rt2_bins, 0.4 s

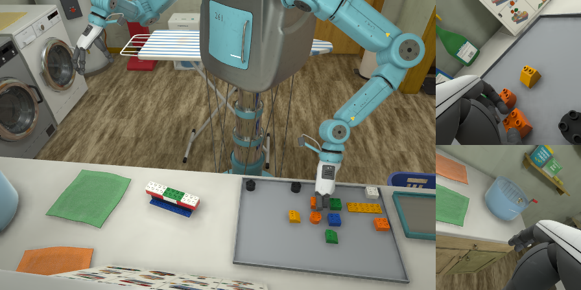R 476 -308 282, 0 0 -100, 100 0 0, 96, tips 15 -12 123, 21 106 124, 4 106 125. L 241 502 24, 0 0 -100, -82 -58 0, 15, tips 17 -26 106, 17 -68 107, 7 -43 74. Base. Camera 823 729 794, -48 -56 -68, -73 68 -5

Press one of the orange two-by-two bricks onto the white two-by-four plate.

0 128 128 128 128 128 128 0 128 128 128 128 128 128 128 128 128 128 128 126 128 128 128 235 128 127 128 128 134 128 128 128 128 128 128 128
